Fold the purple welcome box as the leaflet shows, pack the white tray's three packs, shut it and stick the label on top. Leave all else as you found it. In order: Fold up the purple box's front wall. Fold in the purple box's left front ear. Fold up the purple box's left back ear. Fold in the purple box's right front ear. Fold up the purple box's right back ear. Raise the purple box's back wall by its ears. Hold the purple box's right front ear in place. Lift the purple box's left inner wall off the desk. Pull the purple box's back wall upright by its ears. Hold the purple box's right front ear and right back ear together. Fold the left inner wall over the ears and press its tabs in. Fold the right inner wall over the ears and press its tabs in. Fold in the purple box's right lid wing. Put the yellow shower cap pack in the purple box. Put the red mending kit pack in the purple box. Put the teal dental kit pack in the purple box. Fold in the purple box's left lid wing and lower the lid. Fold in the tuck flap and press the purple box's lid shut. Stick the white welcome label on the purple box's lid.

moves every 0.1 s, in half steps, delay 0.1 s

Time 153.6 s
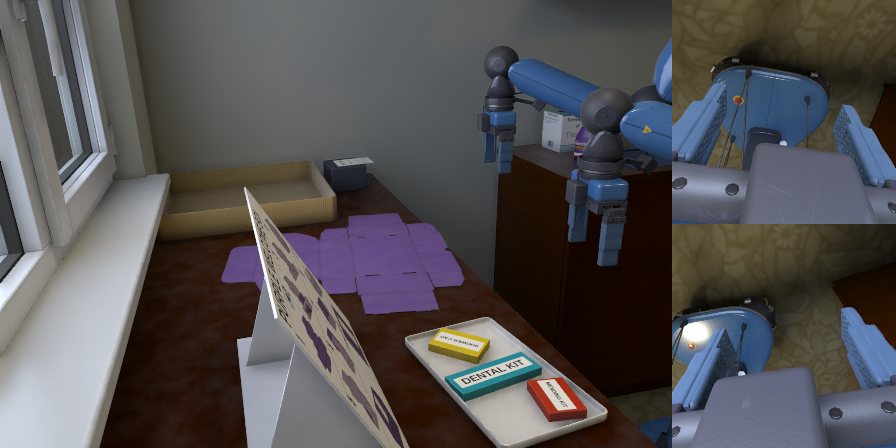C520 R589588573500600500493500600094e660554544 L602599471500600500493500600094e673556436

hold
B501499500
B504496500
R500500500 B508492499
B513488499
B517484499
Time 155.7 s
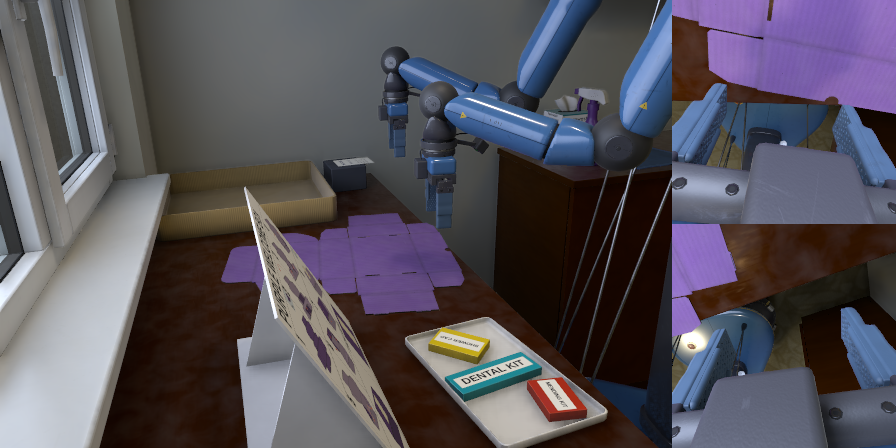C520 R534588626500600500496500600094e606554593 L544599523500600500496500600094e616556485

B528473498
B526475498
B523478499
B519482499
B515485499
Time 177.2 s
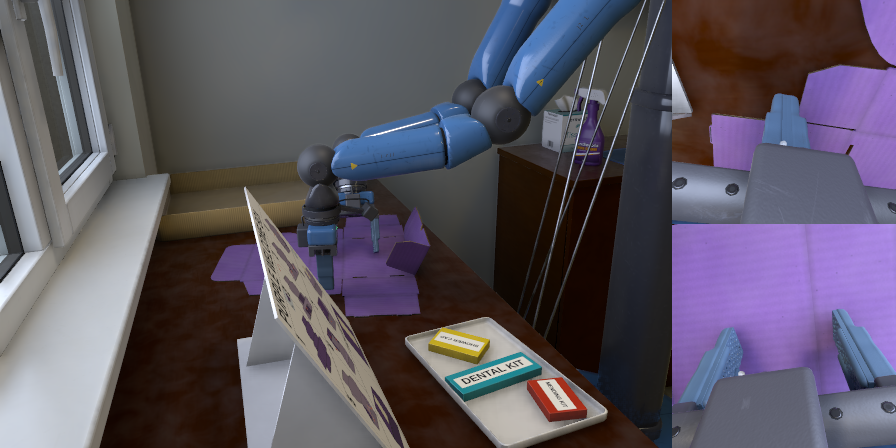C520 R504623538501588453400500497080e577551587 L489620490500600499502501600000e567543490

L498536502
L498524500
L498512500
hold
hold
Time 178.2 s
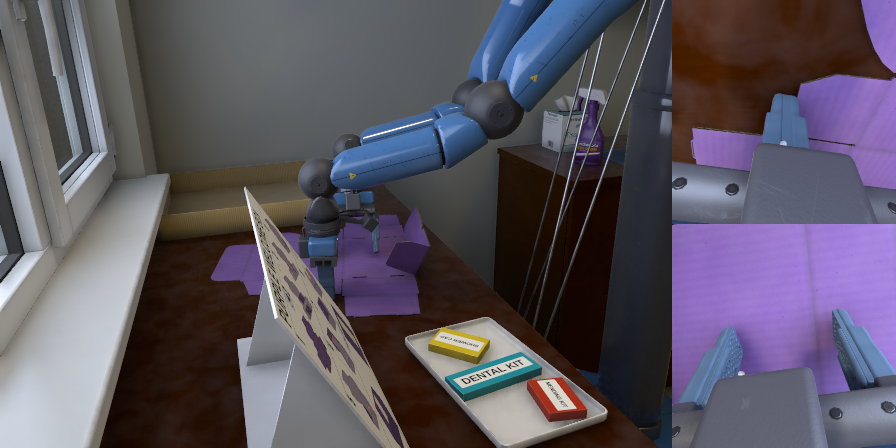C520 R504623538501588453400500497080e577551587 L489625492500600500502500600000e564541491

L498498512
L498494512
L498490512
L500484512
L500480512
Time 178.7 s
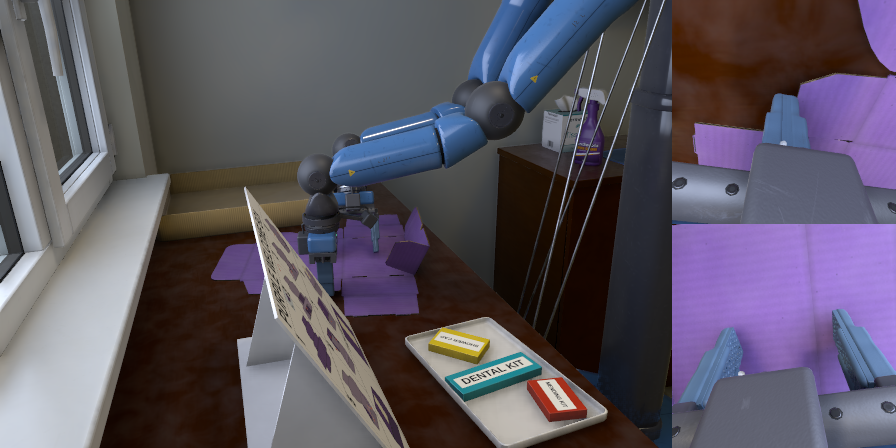C520 R504623538501588453400500497080e577551587 L489623493500600499502501600000e565541492

L500476514
L499474518
L499474522
L499476528
L501480532
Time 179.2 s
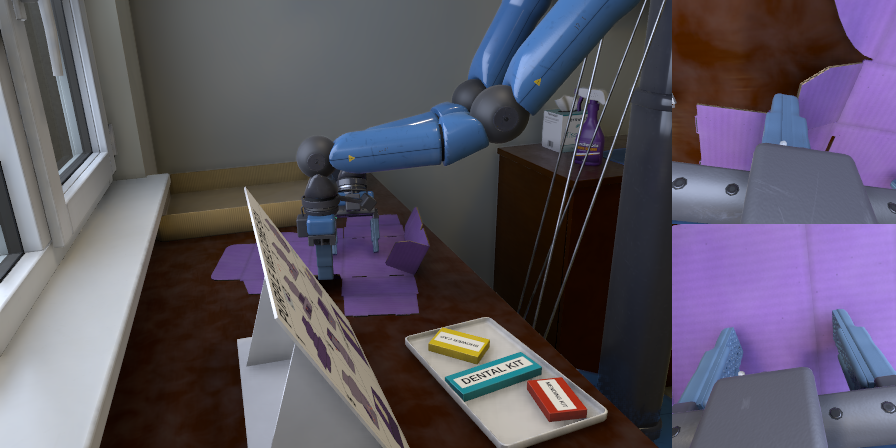C520 R504623538501588453400500497080e577551587 L489616496500600499502501600000e567543493

L501484536506500500500
L501492540512500498500
L501498540516500499500
L499500536518500499500
L499506536522500499500
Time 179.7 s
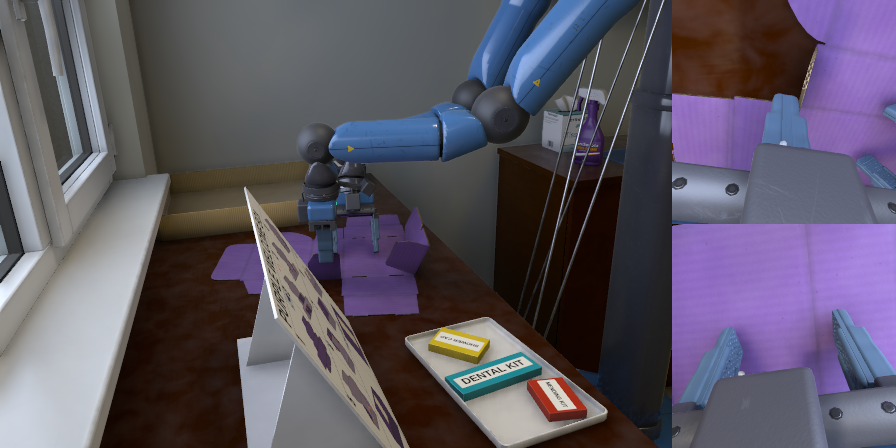C520 R504623538501588453400500497080e577551587 L489612505500600508502492600000e568543495

L499510540524500499500
L499512546522500501500
L499518546518500501500
L499522542516500499500
L499528536514500498500
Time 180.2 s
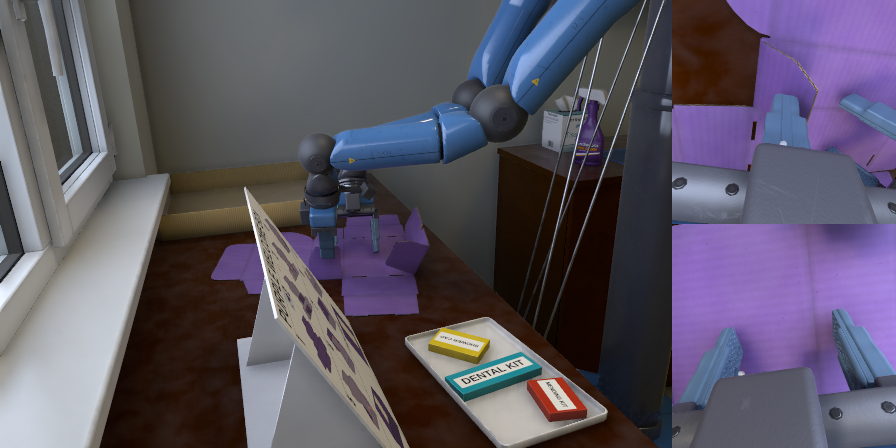C520 R504623538501588453400500497080e577551587 L490615517501596527502473596000e567543495

L499532530510500500500
L499532520506500500500
L500526512504500500500
L498514506
hold
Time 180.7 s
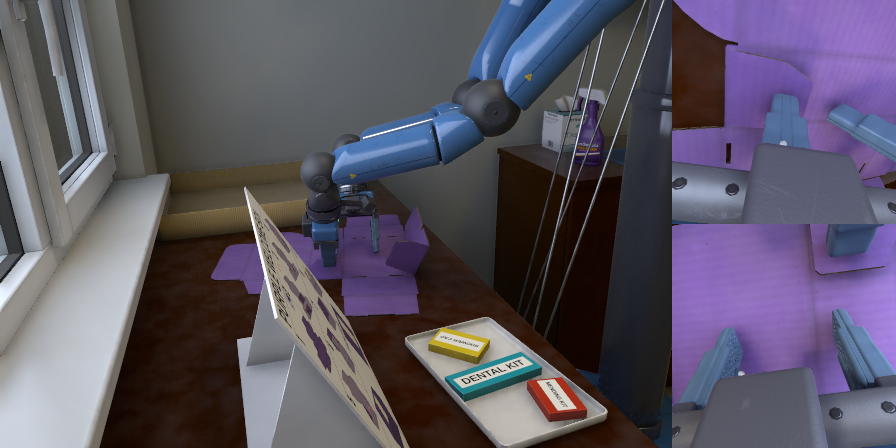C520 R504623538501588453400500497080e577551587 L490622523501594534502466594000e564541496

hold
hold
hold
L496486492498500500500
L497468482494500500500
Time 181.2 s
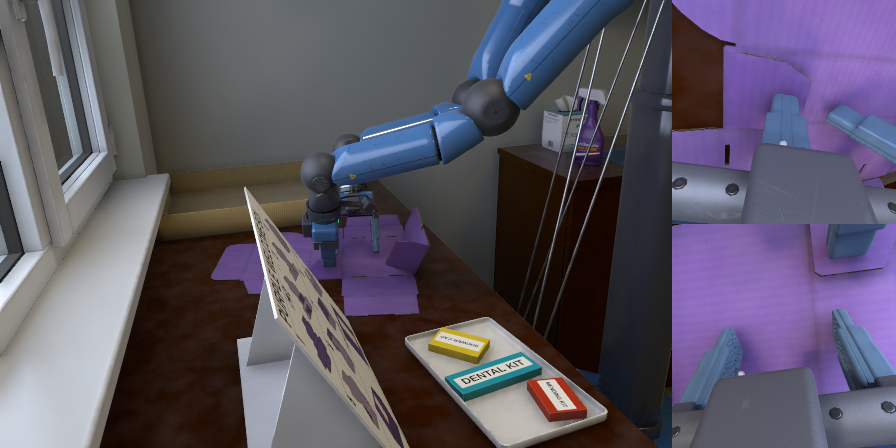C520 R504623538501588453400500497080e577551587 L490622523501594534502466594000e564540496

L501462464490500500500
L512464448486500500500
L534476451486500500500
L555492462490500498500
L555500478494500498500
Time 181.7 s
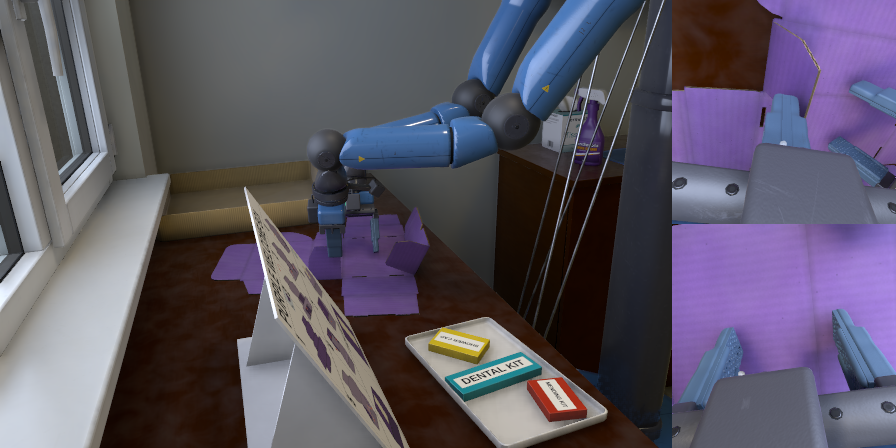C520 R504623538501588453400500497080e577551587 L495613513500597524502476597000e572547494

L542502489
L522504497
hold
hold
L498502500
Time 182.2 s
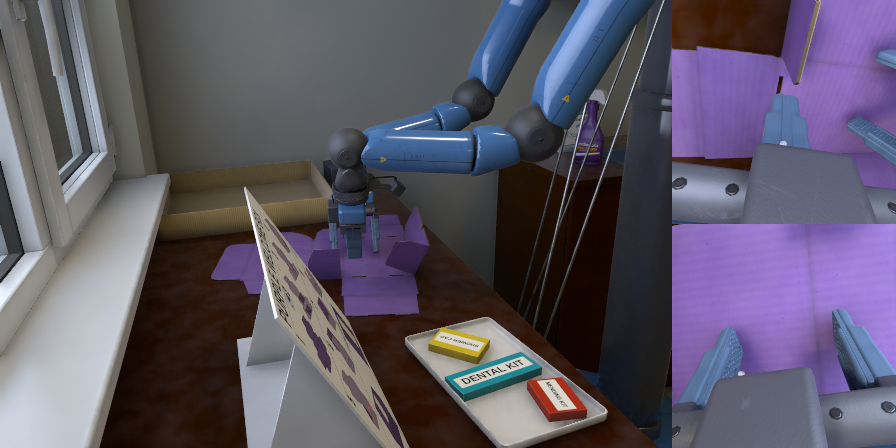C520 R504623538501588453400500497080e577551587 L503613510501598522502478598000e582552493

hold
R502512498500500502460 L498502500500500500540
R504488504500500502460 L498502500500500500540
R505462518500500502460 L498502500500500500540
R512438548504502504500 L500500500500500500540
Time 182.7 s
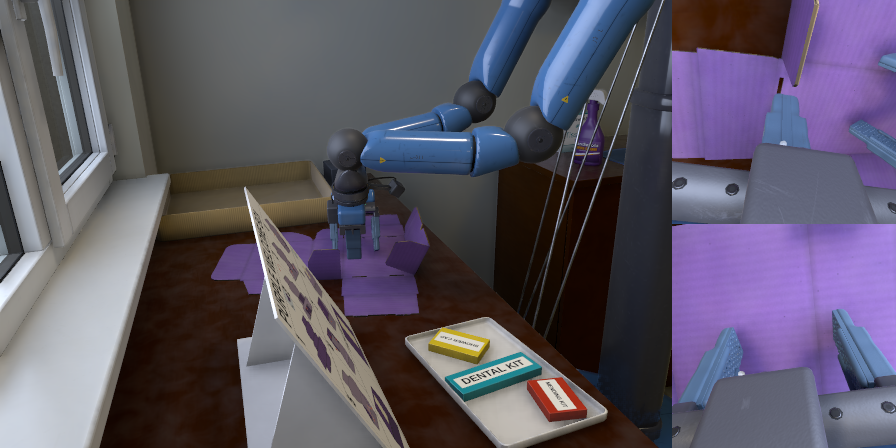C520 R505621539501588453400499497080e579551587 L503613510501598522502478598000e582552493

R523430577510502504500 L502498504498500500540
R531436593514504504460 L503502524490500502537
R535444597514506506460 L502508546480500503500
R549454590514506506461 L502512554476500503500
R567462578516504507500 L500514554476500503500
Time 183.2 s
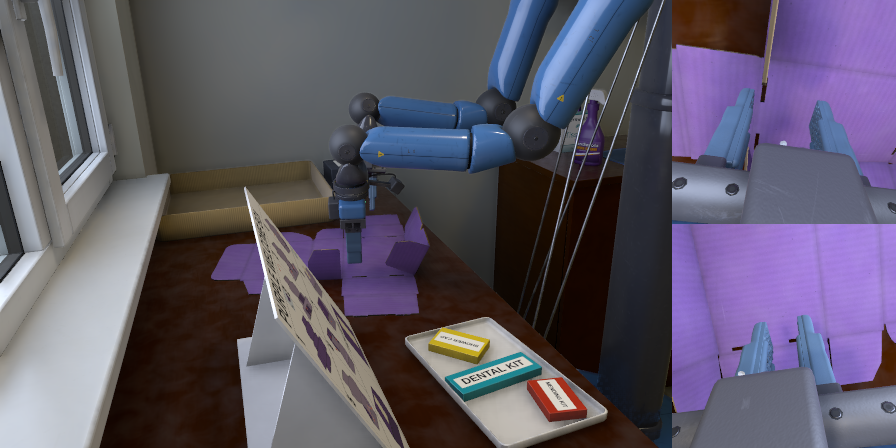C520 R512604561493592462400493501017e593557594 L503614517500599512502488599051e582552496

R588472561518504507500 L500520552484500501500
R605482545518506507500 L498528548490500502500
R611486538516506507500 L501536540
R611488538516504507500 L499538532
R605506533514504506500 L499536518
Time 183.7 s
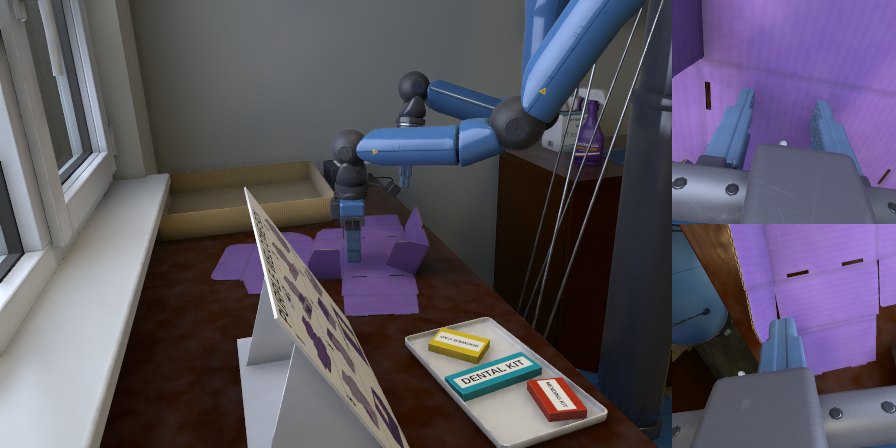C520 R538597576485596477401486504000e620561598 L503622530499600500502500600051e579549505

R591530525512504504500 L498528508
R558568508508502502500 L500518502
R520598495
R474596493
R440574496
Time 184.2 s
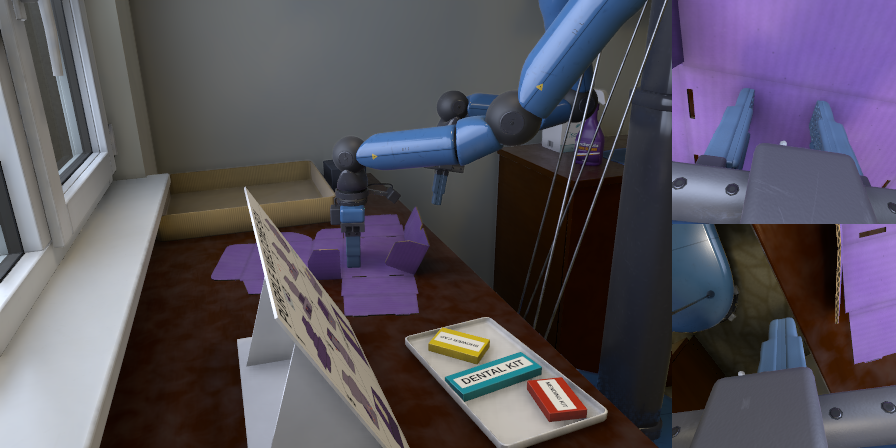C520 R555614579482597485402482505000e644557603 L503625532498600500502500600051e577547506

R430538498
R438508500
R462498503
hold
R496500500
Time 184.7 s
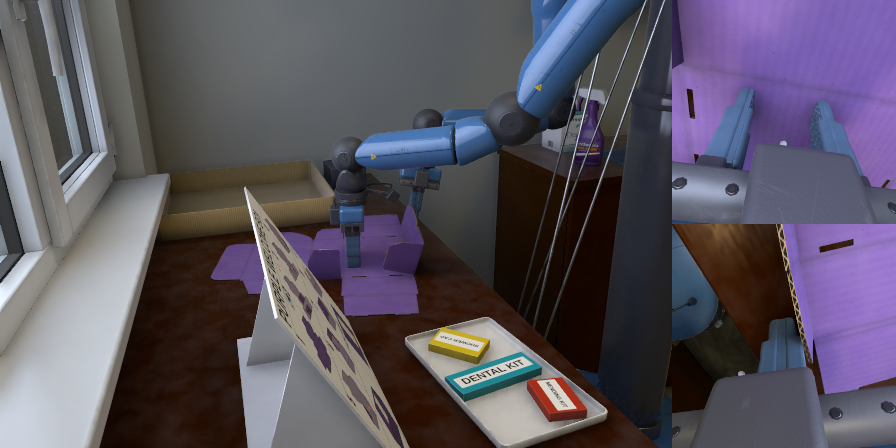C520 R541620579482597485402482505000e630560600 L503625532499600500502500600051e576548506

hold
hold
hold
R494502500
hold
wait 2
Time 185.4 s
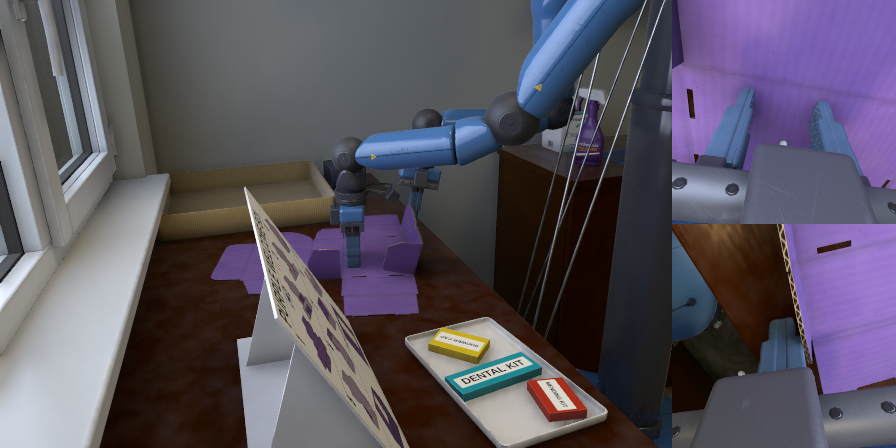C520 R540620579481597485402482505000e630560600 L503625532499600500502500600051e576548506

R482502497500502498500
R466502495
R452502496498500496500
R444500496496500492500
R442498486496500492500
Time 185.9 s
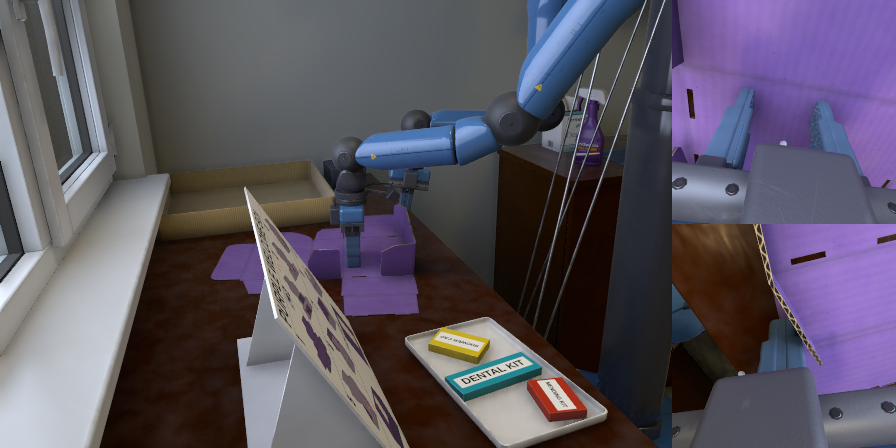C520 R533621578484597484401485506000e623561599 L503625532499600500502500600051e576548506

R447496474496498492500
R457494461496498492500
R468494449496498492500
R484496443496498492500
R500498440496500492500
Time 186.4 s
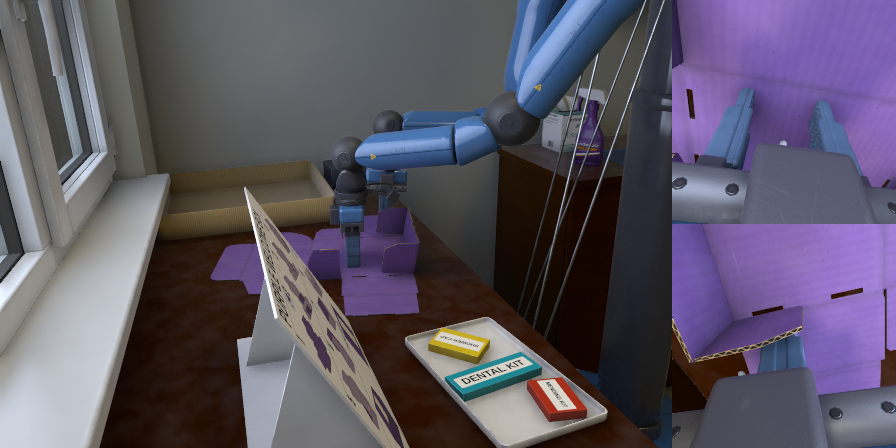C520 R522619568492598481400493504000e606560596 L503625532499600500502500600051e576548506

R516500442496500494500
R528504451494498494500
R531506465496498494500
R527506477498498494500
R514504488
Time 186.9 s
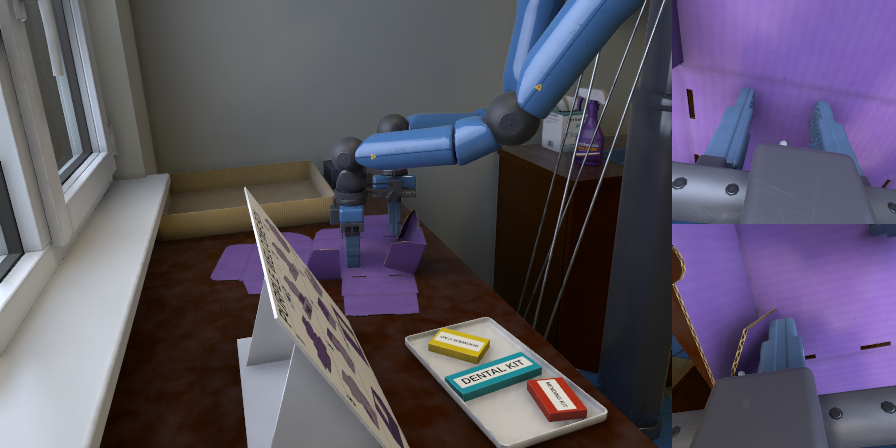C520 R528619554498597478400499503000e604560594 L503625532499600500502500600051e576548506

R498502500498500500500
R477498519500502502500
R461496541502502504500
R464500571504502508500
R475504593506506510500
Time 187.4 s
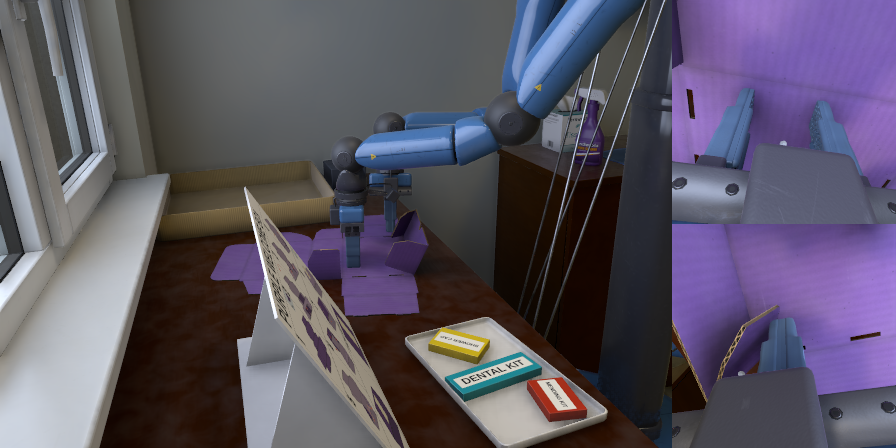C520 R524619560496597478400497504000e603560594 L503625532499600500502500600051e576548506

R481504591508526506500
R477500577508550500500
R462496555506566494500
R449494536504572490500
R443494528502574488500
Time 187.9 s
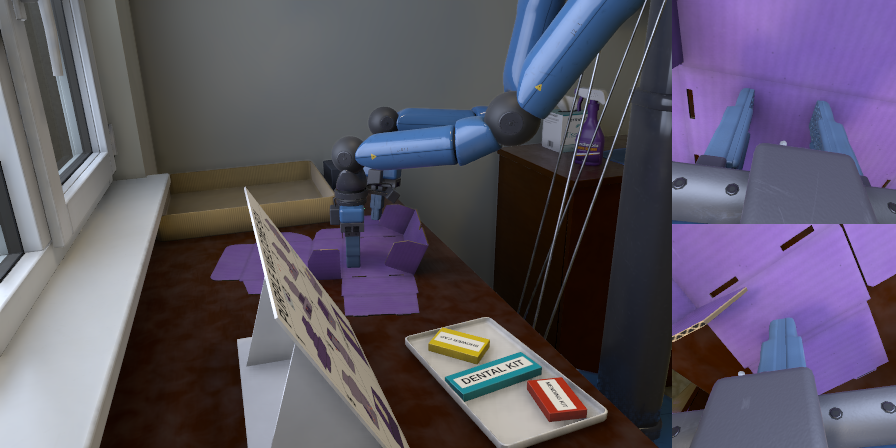C520 R517618580488598487410495543000e604560597 L503625532498600500502500600051e576548506

R441496526502576488500
R439500520502576488500
R440504514502576488500
R440506512502576488500
R442506510502572490500
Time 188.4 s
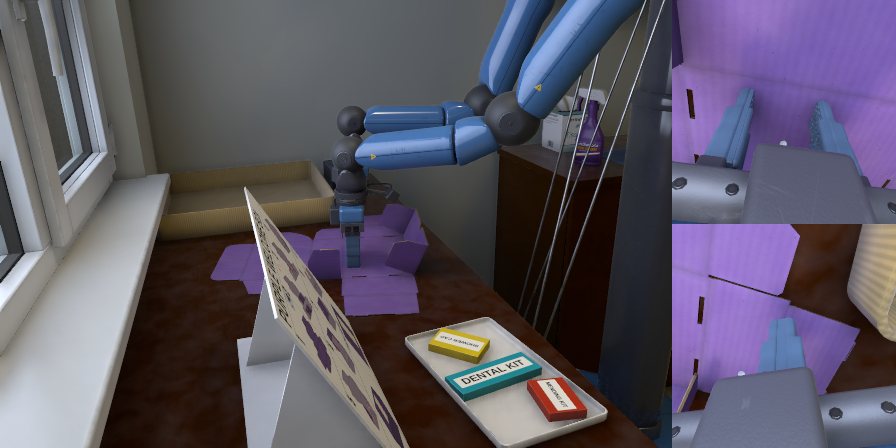C520 R501618586494600497462501592000e586555595 L503625532499600500502500600051e576548506

R452506508502560492500
R464504507502546494500
R480502503502524496500
hold
hold
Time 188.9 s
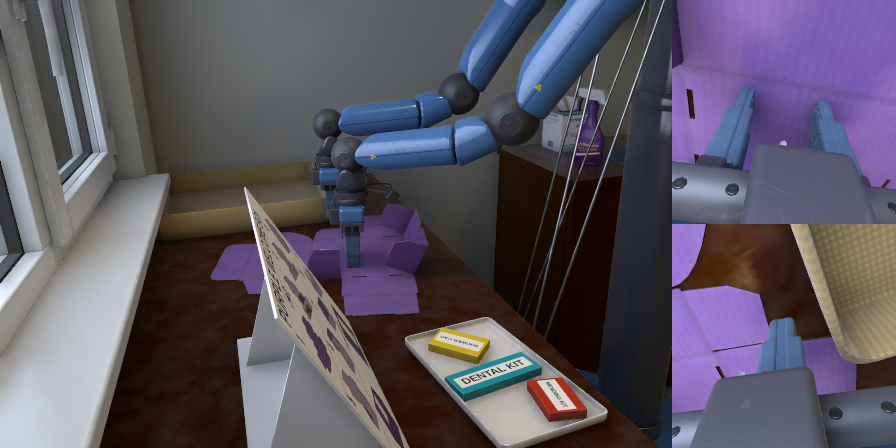C520 R492619588500600500503500600000e570547594 L503625532499600500502500600051e576548506

R494520500
R492538500498498498500
R492534500
R494524500
R496512494
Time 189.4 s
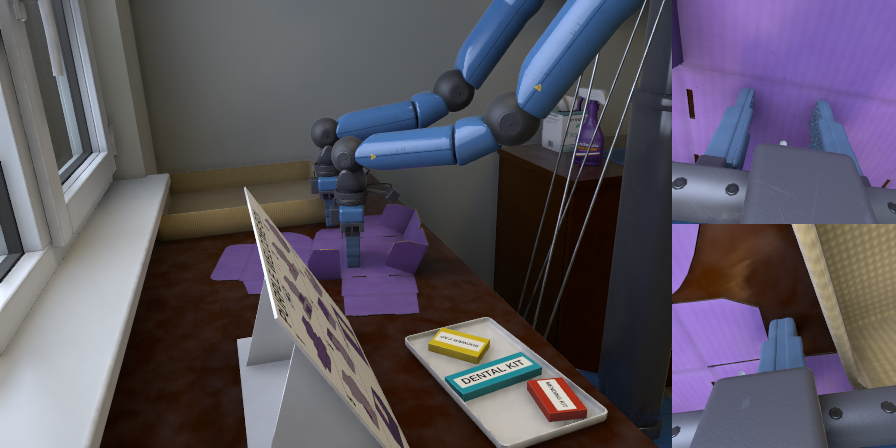C520 R491625588500600499502501600000e567545594 L503625532499600500502500600051e576548506

R498506486
R499502484
R498502486
R498502488
R498498490
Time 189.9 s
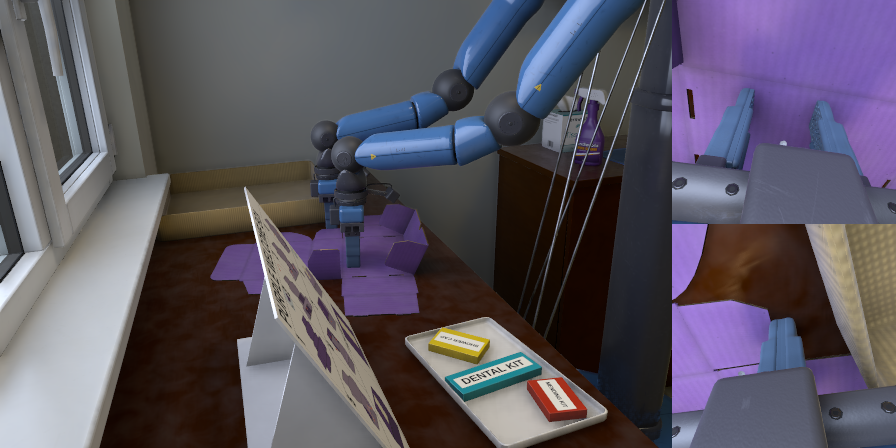C520 R491626586500600500503500600000e567545593 L503625532499600500502500600051e576548506

R498494490
R498490490
R498484488
R498480486
R499478484
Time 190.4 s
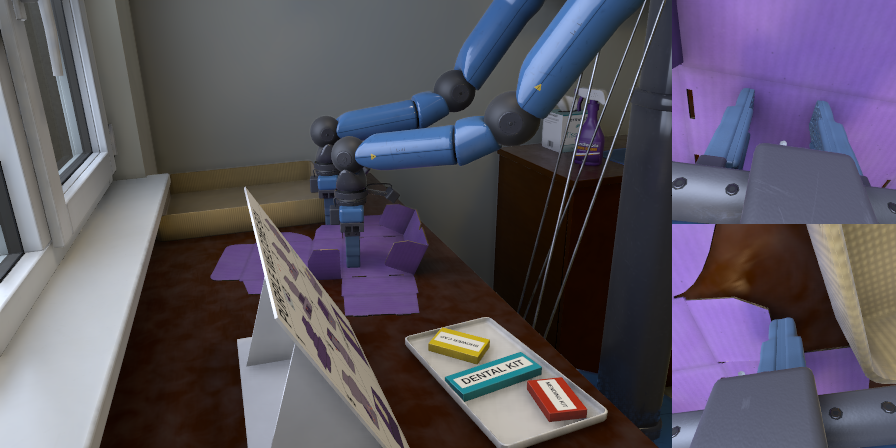C520 R491622585500600501503499600000e567545593 L503625532499600500502500600050e576548506

R497476480
R497474476
R497476470
R497480466496500500500
R497484462494500500500
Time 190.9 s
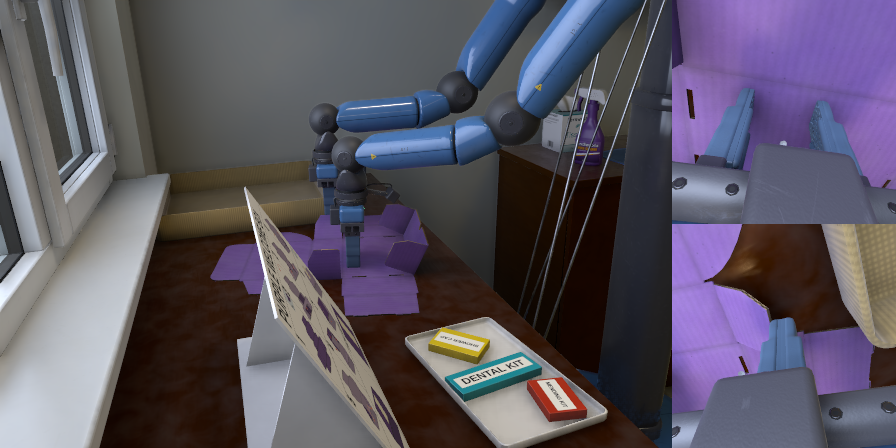C520 R491614581500600501503499600000e569546592 L503625532498600500502500600050e576548506

R497492460488500500500
R495498460484500499500
R495502462482500499500
R497506464478500501500
R495510460476500501500
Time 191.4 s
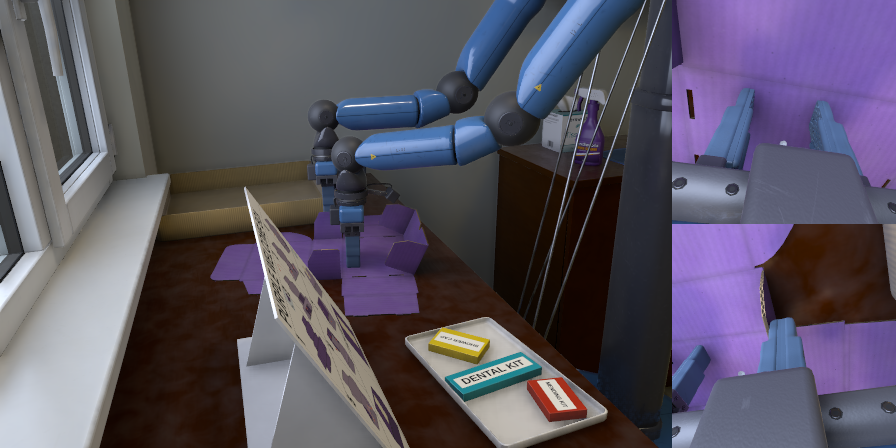C520 R490612570500599488502512599000e568546590 L503625532499600500502500600050e576548506

R496512454478500499500
R496516454482500499500
R495522456484500501500
R497530464486500502500
R499534472490500500500
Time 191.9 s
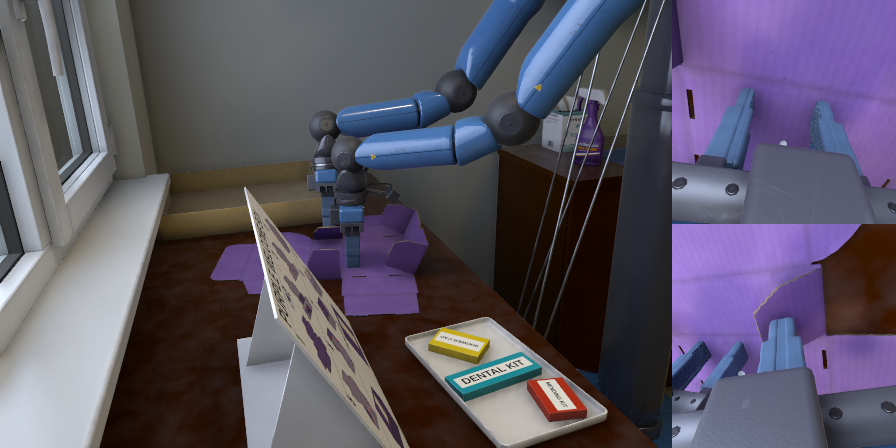C520 R490616558499595470502530595000e568545590 L503625532499600500502500600050e576548506

R499532480494500500500
R496526488496500500500
R496514494
hold
hold
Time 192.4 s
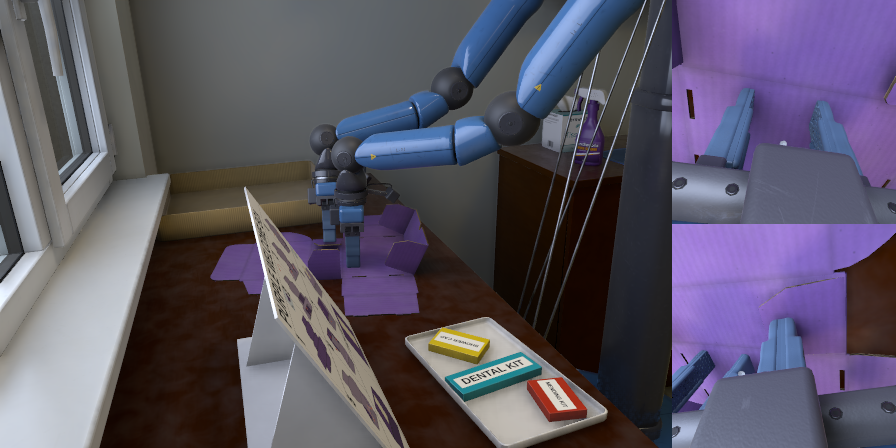C520 R490622554499594466502534594000e565543588 L503625532499600500502500600050e576548506

hold
hold
R498504500
R498506500
hold
hold
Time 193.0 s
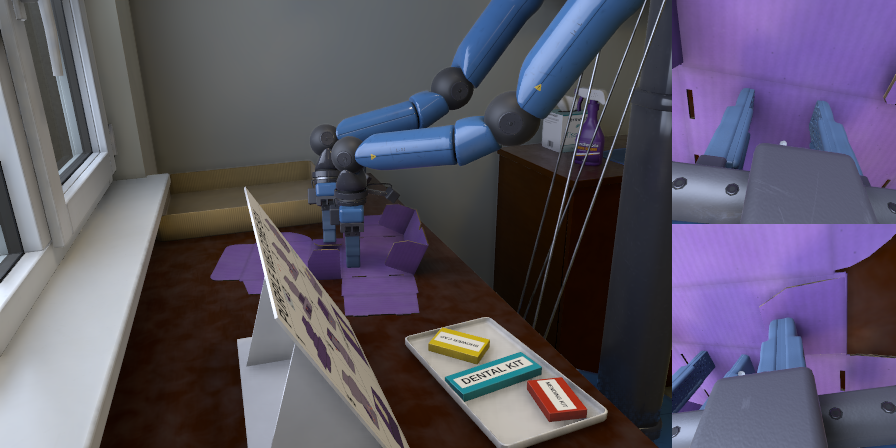C520 R490622554499594466502534594000e565543588 L503625532499600500502500600050e576548506

hold
R496480506500500500540
R494456512504500500540
R487440524526500501540
R483438535546500501540
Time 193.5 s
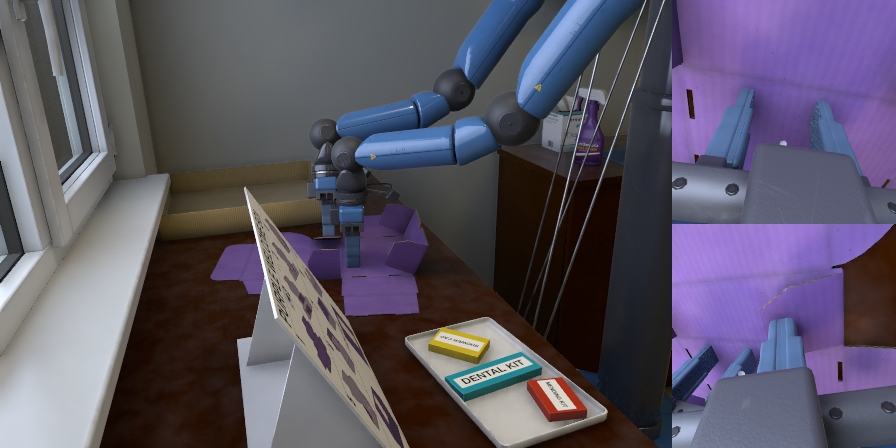C520 R490617556499594467502533594005e567545589 L503625532499600500502500600050e576548506

R483468545546502504527
R486508548534502503500
R493538532518500501500
R496548512
R498532502
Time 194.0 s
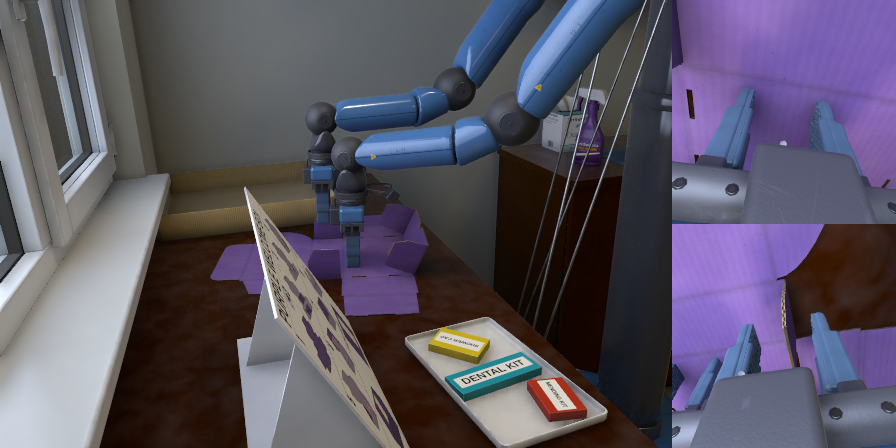C520 R487613566496600499503501600046e566543585 L503625532499600500502500600050e576548506

hold
R498502498
hold
hold
hold
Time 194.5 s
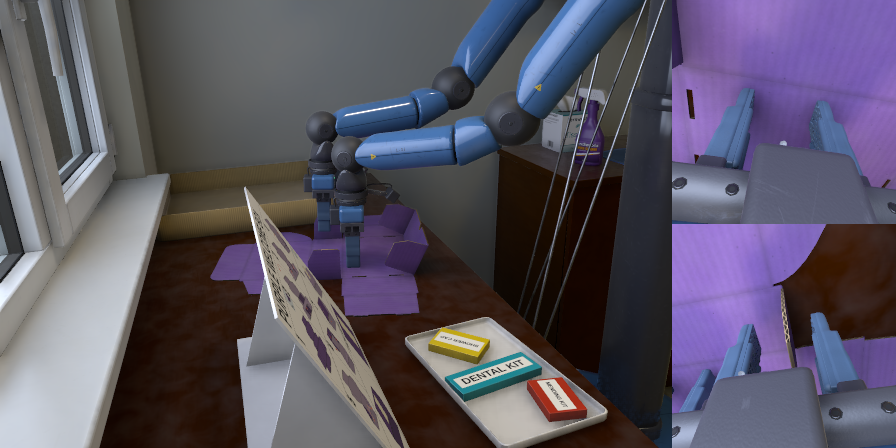C520 R487617566496600500502501600046e565543585 L503625532499600500502500600050e576548506

R496502500500500500460
R496502500500500500460
R496502500500500498460
hold
R498502502500500500460
R498504502500500500472
hold
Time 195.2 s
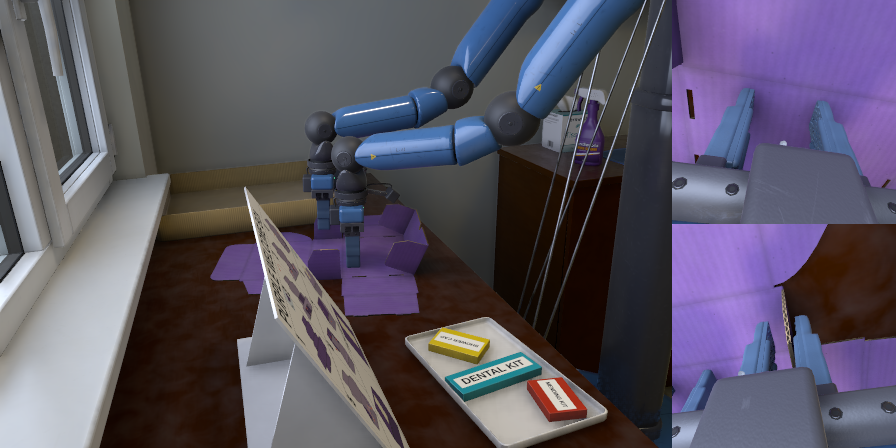C520 R487617566496600500502500600013e565542585 L503625532499600500502500600050e576548506

hold
hold
hold
R498502502498500502500
R498500506496500508500
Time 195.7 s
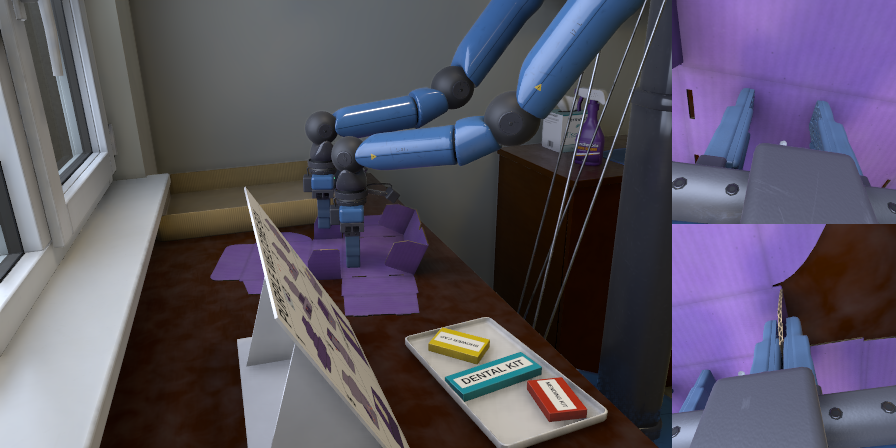C520 R487617566496600500502500600007e565542585 L503625532499600500502500600050e576548506

R502498508493500518500
R504494508487498528500
R508494508485498532500 L502506500
R510494506485496534500 L502486496
R510494506485496536500 L502454492
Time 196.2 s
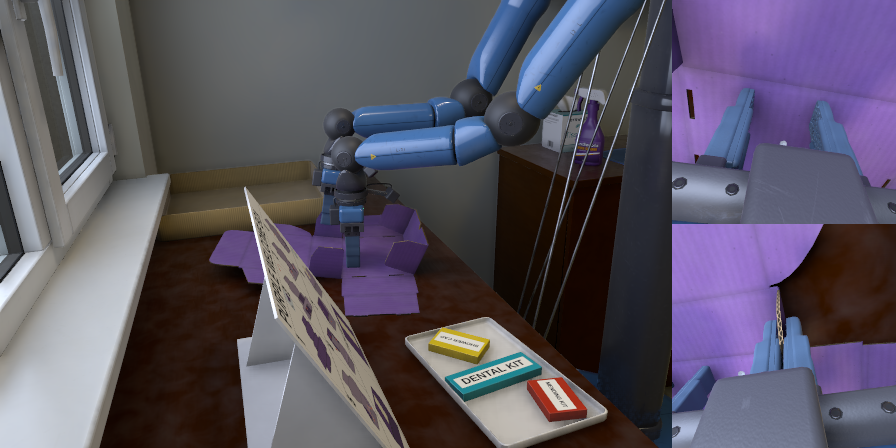C520 R489615568479597490500510600007e579552590 L503625532499600500502500600050e577548506

R514494504485494536500 L500424490
R516494505485494536500 L497414480500500496500
R514496504485492536500 L491420464500500488500
R512498506485492536500 L484436447501500484500
R512500504487490536500 L478454433499500480500
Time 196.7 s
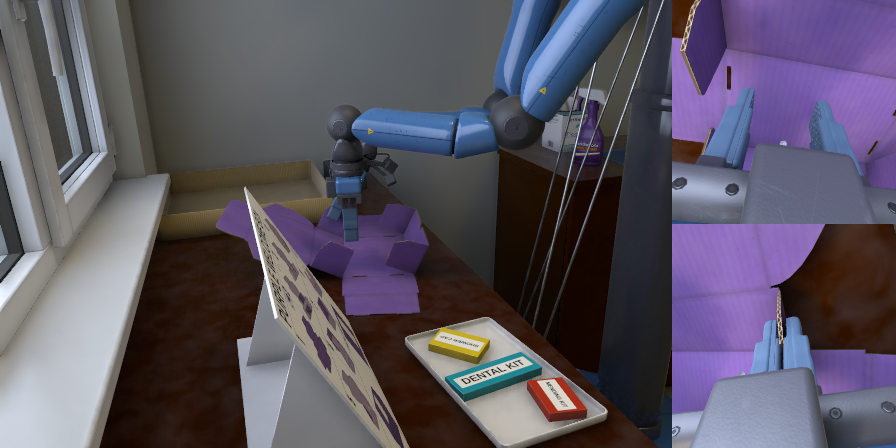C520 R492613569451583475489523597007e600559595 L502606527502600500502500600051e577548504

R514500504489490538500 L480490433499500484500
R516502503491490538500 L488534448
R516502503495494532500 L497560470
R514504502499498526500 L500558488
R508504500501500518500 L500540498
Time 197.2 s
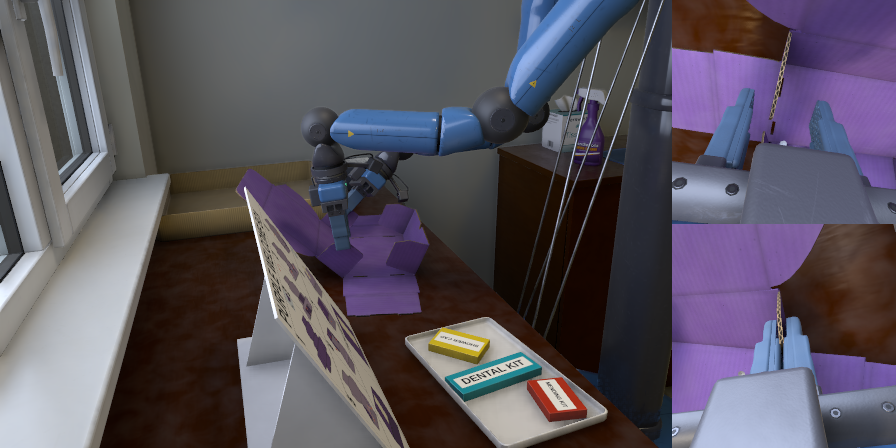C520 R495612570429560462474527593007e615561598 L498608512513599500502499600051e569544499

R504504500 L500518500
hold
hold
hold
hold
hold
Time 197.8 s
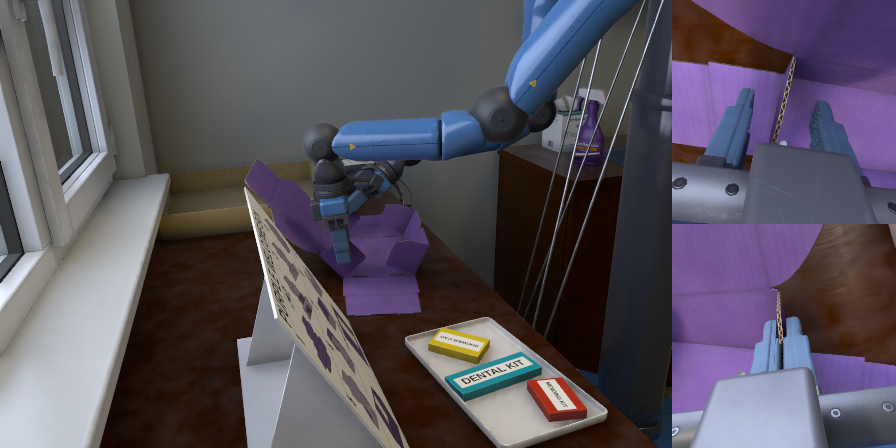C520 R496612570425554463472525593007e618561598 L498613512512599500502500600051e569544499

L500498502
hold
L500498500
hold
hold
L500500500500500500460
L500500500500500500460
L500500500500500500460
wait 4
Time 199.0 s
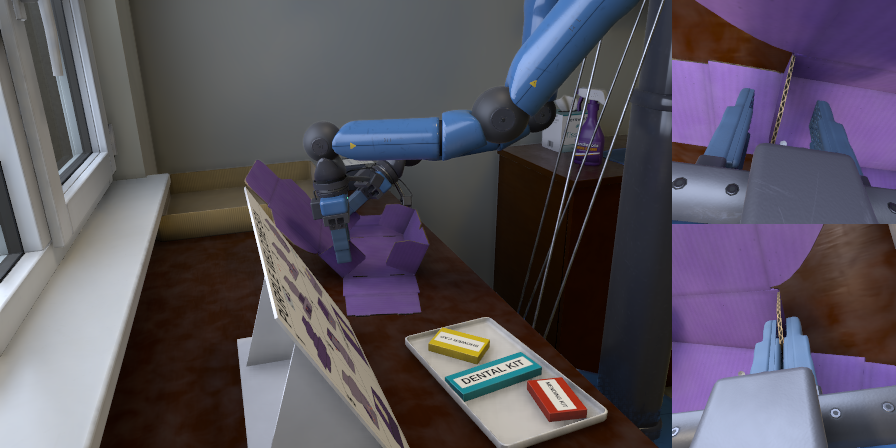C520 R496612570425554463472525593007e618561598 L498613512512599500502500600051e569544499

L500500500500500498460
L500500500500500500467
L500500500500500500500
hold
hold
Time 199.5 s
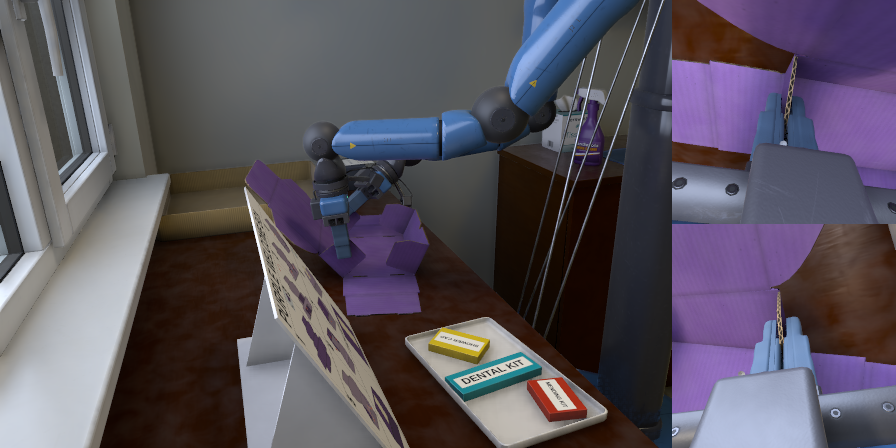C520 R496612570425554463472525593007e618561598 L498613512512599500502500600007e569544499

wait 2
R502506500502498500540
R502506500502498500540
R502506500502500500540
R502506500502500500540
R502506500500498500540
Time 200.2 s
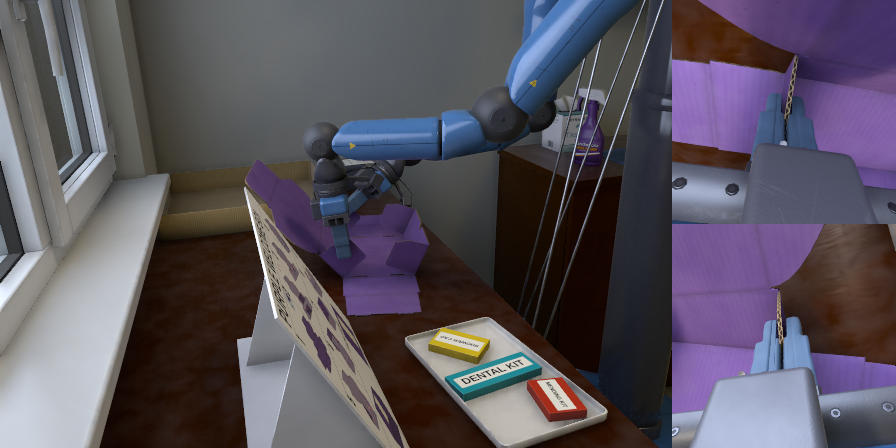C520 R496612570425554463472524593007e618561598 L498613512512599500502500600007e569544499

R502506500500498500540
R498500500502500502540
R500498500502500500530
R500500500500500500500
R500500500
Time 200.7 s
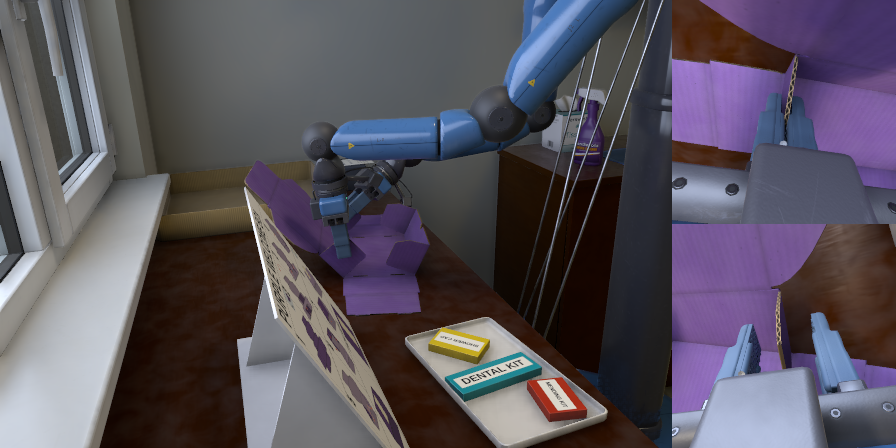C520 R497612570425554463471524593048e618561598 L498613512513599500502500600007e569544499

hold
hold
L502502500500500506500
L504504498500500514500
R506498498502502498500 L508506498499500522500
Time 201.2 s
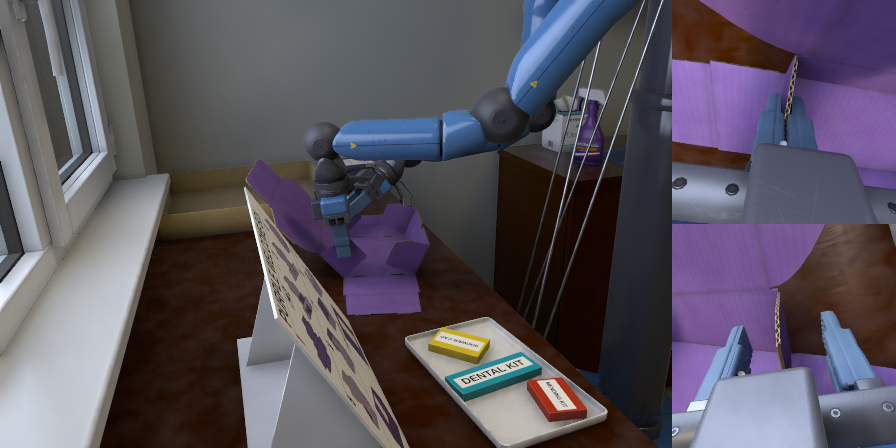C520 R496612570425554463471524593062e618561598 L499613512511599500502500600007e570544499

R514496498504504496500 L514508498501498530500
R522494499508508494500 L516508499501498534500
R530494499512512492500 L516510499501500536500
R536494499512514492500 L514512500501500536500
R536492501512514492500 L514514500501500536500
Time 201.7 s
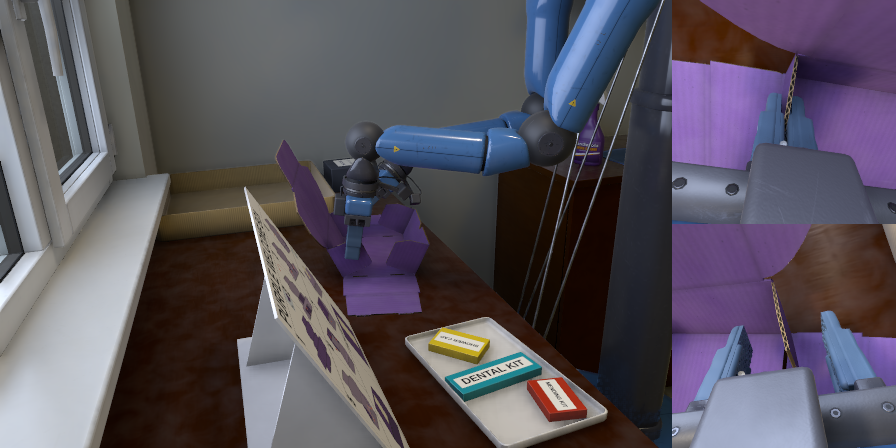C520 R502611570425560472479518596062e623561599 L502614511481598500502500600007e590555497

R536496499514514490500 L514514500501500534500
R532502497514516490500 L512516500501500534500
R528510495514516490500 L510514500501500530500
R526516491514516490500 L508512500499500524500
R522518491512514492500 L506510500500500514500
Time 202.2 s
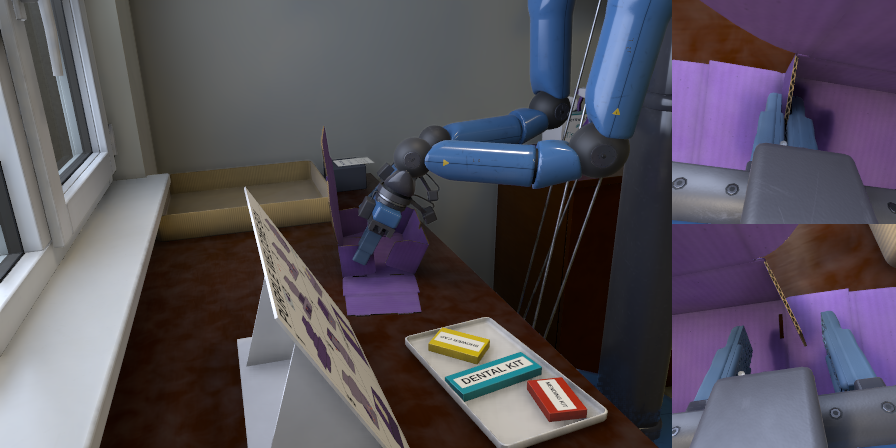C520 R512612569428569492495506600062e628561602 L505616512450587501502500600007e611561493

R514516492510510494500
R508512494506508496500
L500506500
hold
R500500500
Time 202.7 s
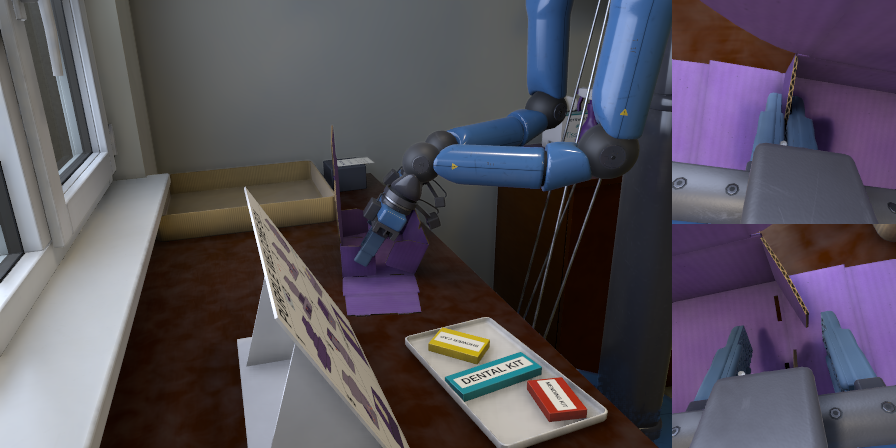C520 R515615568430572502503500600062e626561602 L506616512446584501502500600007e615561492

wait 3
R500498500
hold
R500498500
hold
hold
